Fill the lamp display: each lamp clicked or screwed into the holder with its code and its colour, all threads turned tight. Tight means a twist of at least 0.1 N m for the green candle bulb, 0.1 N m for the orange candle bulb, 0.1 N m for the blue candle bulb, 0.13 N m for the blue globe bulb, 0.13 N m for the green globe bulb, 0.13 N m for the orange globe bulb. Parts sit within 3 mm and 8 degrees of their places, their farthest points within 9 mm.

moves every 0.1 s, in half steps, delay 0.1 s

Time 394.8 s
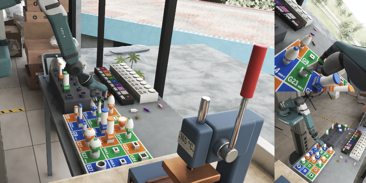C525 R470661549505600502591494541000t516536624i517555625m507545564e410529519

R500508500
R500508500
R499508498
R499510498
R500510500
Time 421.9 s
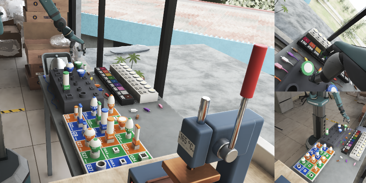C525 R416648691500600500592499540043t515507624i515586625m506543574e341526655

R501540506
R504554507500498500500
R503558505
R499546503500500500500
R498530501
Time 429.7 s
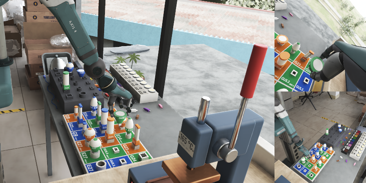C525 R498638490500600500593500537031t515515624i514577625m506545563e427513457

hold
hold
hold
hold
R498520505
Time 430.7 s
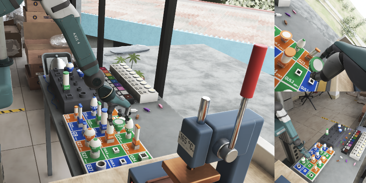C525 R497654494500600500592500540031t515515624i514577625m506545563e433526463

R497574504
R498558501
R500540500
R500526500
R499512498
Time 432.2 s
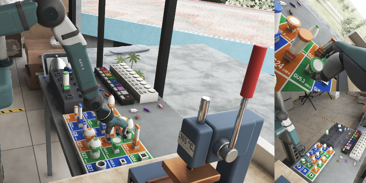C525 R497674495500600500592500540031t514515624i515577625m506545563e438541465

R500510500
R500510500
hold
R500500500
hold
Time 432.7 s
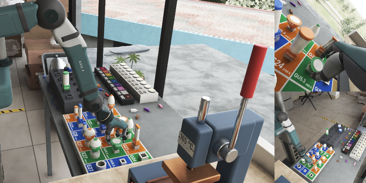C525 R497675495500600500592500540031t514515624i515577625m506545563e439541465

hold
hold
hold
hold
R500506500
R500510500t503523496i502479496
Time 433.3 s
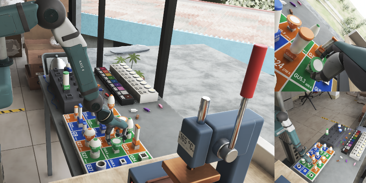C525 R497675495500600500592500540031t514515624i515576625m506545563e439542465

R500512500t503526495i503476495
R500514500i503476494
R500514500
hold
hold
R498504501
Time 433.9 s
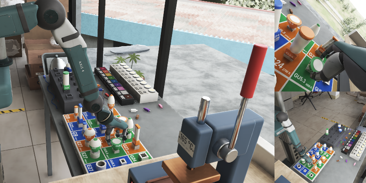C525 R497675495500600500592500540031t515515624i515575625m506545563e439542466

R497496499
R500494500
hold
hold
R498498501t501514498i501488498
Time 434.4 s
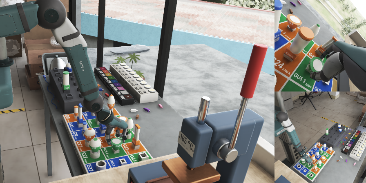C525 R497675495500600500592500540031t515514624i515576625m506545563e439542465

Rt500499500i500499500
Rt500498500i500502500
R500492500t500496500i500504500
R499478498t500493500i500508500m500499503
R499460498t500493500i500508500m500499506
R499436498t500497500i500505500m500500506
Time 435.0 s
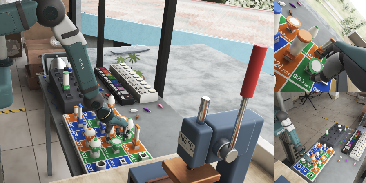C525 R497670495500600500592500540042t515507625i515585625m506544566e438537465

R497416499m500500506
R496406500t500501500m500500505
R493408499t500501500m500500504
R485414497500498500500
R476424498
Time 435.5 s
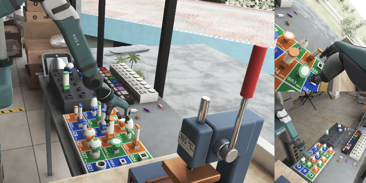C525 R495647494501600500592499540043t515507624i515586625m506544573e429518461

R470448496500498500500m500500501
R472474495
R483490498
hold
hold
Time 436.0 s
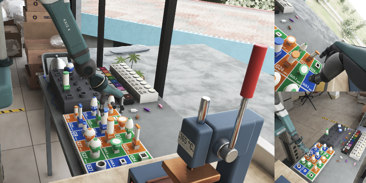C525 R490639494501600500591499541043t515507624i515586625m506544574e423511460

hold
hold
B497500500
B491500500
B485500500
R497500504 B479500500
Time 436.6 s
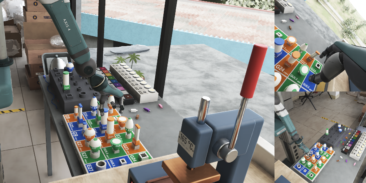C525 R489639495500600500591499541043t515507624i515586625m506544574e422511463

B473500500
B467500500
B461500500
B456500501
B451500501
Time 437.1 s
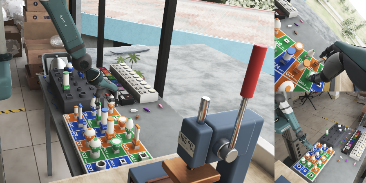C525 R482639511500600500591499541043t515507624i515586625m506544574e414511480

B447500500
B443500500
B439500500
B435500500
B432500500
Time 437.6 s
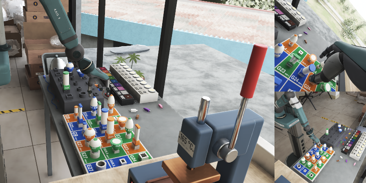C525 R469639539500600500591499541043t515507624i515586625m506544574e401511509

B430500500
B429500500
B427500500
B427500500
B426500500
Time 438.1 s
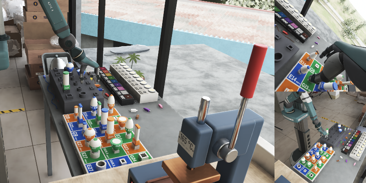C525 R453639574500600500591499541043t515507624i515586625m506544574e385511544

B427500500
B427500501
B428500501
B430500500
B434500500
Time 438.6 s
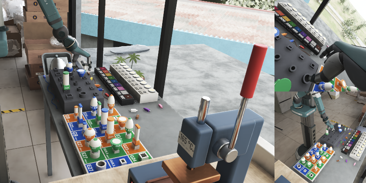C525 R436639610501600500591499541043t515507624i515586625m506544574e369511580

B436500500
B439500500
B443500500
B447500500
B452500500
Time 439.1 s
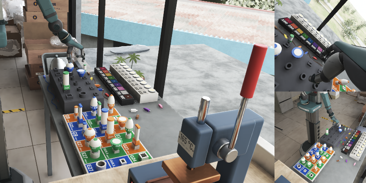C525 R422639641501600500591499541043t515507624i515586625m506544574e355511609

B457500500
B462500500
B468500500
B473500500
B479500500
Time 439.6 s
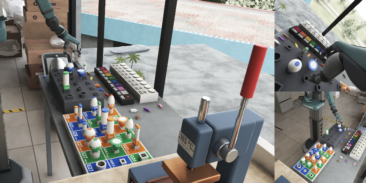C525 R414639658501600500591499541043t515507624i515586625m506544574e348511624

B486500500
B492500500
hold
hold
hold
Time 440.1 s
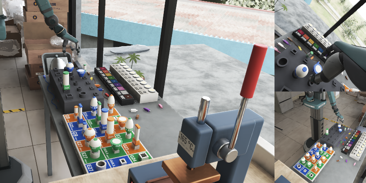C525 R411639665501600500591499541043t515507624i515586625m506544574e345511631

hold
hold
R493516504500498500500t500501500i500498500
R489534509t501509500i501490500m500500498
R487556510500498500500t500504500i500495500m500500499
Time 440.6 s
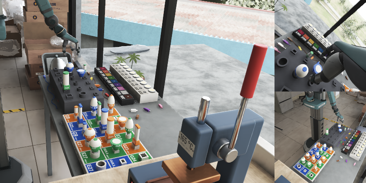C525 R410641665500600500591500542042t515508624i515585625m506544574e347513632

R487572510500496500500t501514499i501487499m500500498
R490570508t500497500i500504500m500500501
R497558502
R498540501i499508500
R497528499
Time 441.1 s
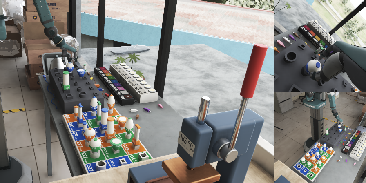C525 R408658667500600500590500544037t515511625i516582625m506544574e353525636

R500512500500500500500t500499500
hold
R499500498
hold
Rt499505500i500495500
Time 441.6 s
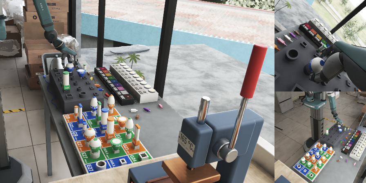C525 R408661667500600500590500544039t515509625i515583625m506544574e354526636

hold
Rt500504500i500495500
Rt500504500i500495500
Ri500495500
Rt500503500i500495500
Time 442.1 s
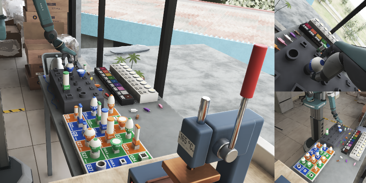C525 R408661667500600500590500544030t515515625i515577625m506544574e354526636

Rt501502500i501498500
Rt501508499i501493499m500500498
Rt501513498i501488498m500500497
Rt501514498i501487498m500500497
R500496500t501515497i502485497m500500497
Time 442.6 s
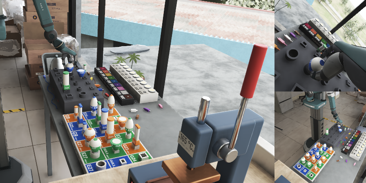C525 R408661667500600500590500544028t515517624i515575625m506544572e354526636

R500484500t501515497m500500497
R500468500m500500497
R500444500t501515498i501485497m500500497
R499422498
R499408489500502500500m500500497
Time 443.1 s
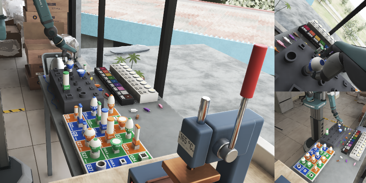C525 R408651667500600500590500543027t515517624i515574625m506544567e349517634

R500408479500504500500
R501420465500506500500m500500497
R502436451499510503500
R503454436499514503500
R505466422500516500500
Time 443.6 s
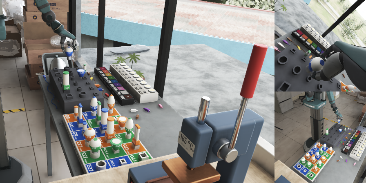C525 R409630658500600500593500538027t515517624i515574625m506544563e339502625

R506480408500518500500
R506492396500520500500
R506498391500522500500
R506500396500522500500
R503500416498518501500
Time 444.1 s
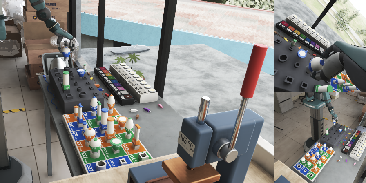C525 R410627633500600500598500520027t515517624i515574625m506544563e338498613

R503500439498512501500
R503500469
R502500487500502500500
hold
R499498498
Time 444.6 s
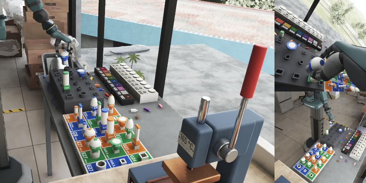C525 R410627622500600500599500512027t515517624i515574625m506544563e338498610

hold
B503500500
R500500500 B509500500
B516500500
B523500500
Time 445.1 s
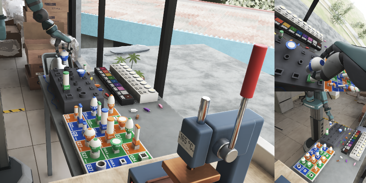C525 R411627621500600500599500512027t515517624i515574625m506544563e340498606

B529500500
B535500500
B541500500
B546500500
B551500500
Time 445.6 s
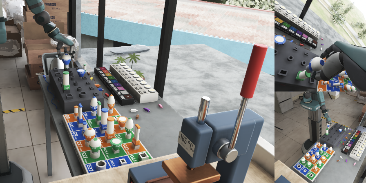C525 R419627604500600500599500512027t515517624i515574625m506544563e348498588

B555500501
B560500501
B564500500
B567500500
B569500500
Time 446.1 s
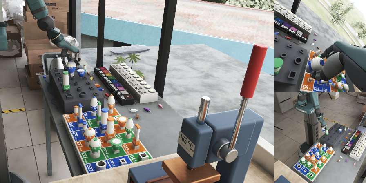C525 R432627575500600500599500512027t515517624i515574625m506544563e362498559

B571500500
B572500500
B573500501
B574500501
B573500500
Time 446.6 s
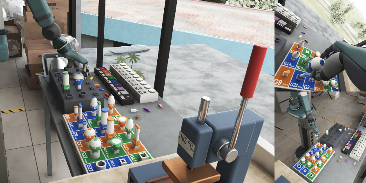C525 R449627540500600500599500512027t515517624i515574625m506544563e378498523

B572500500
B570500500
B568500501
B565500501
B562500500
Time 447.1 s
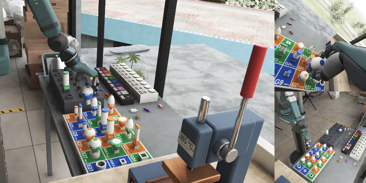C525 R465627505500600500599500512027t515517624i515574625m506544563e394498489

B558500500
B554500500
B550500500
B544500500
B538500500
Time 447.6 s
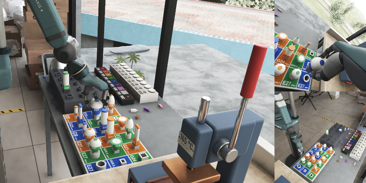C525 R477627478500600500599500512027t515517624i515574625m506544563e406498463

B532500500
B526500500
B520500500
B514500500
B507500500
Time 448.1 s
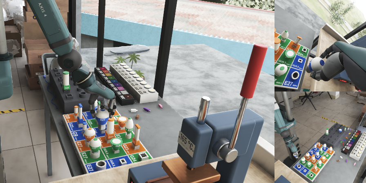C525 R484627465500600500599500512027t515517624i515574625m506544563e411498452

hold
hold
hold
hold
R500504500
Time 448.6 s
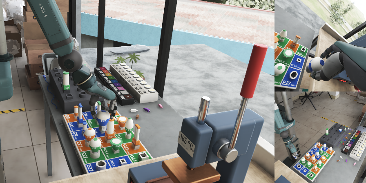C525 R484627464500600500599500512027t515517624i515574625m506544563e412498451

R499524503
R501550506
R502580508500498500500
R500600509
R499606507500498500500
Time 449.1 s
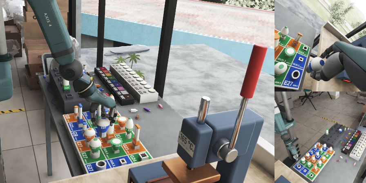C525 R484640465499600500599500513027t515517624i515574625m506544563e423509453

R500602504
R498586501
R497570499
R500548500
R500532500
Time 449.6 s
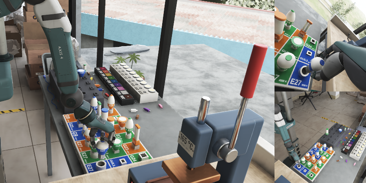C525 R484664466499600500599501514027t515517624i515574625m506544563e434526455

hold
hold
R497500499
hold
hold
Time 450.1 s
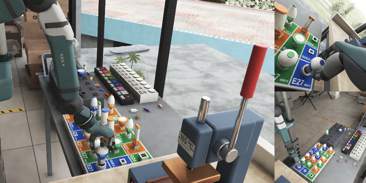C525 R484666466500600500599500514027t515517624i515574625m506544563e435528455

R500504500
R500508500
R500510500
R500510500
R500510500
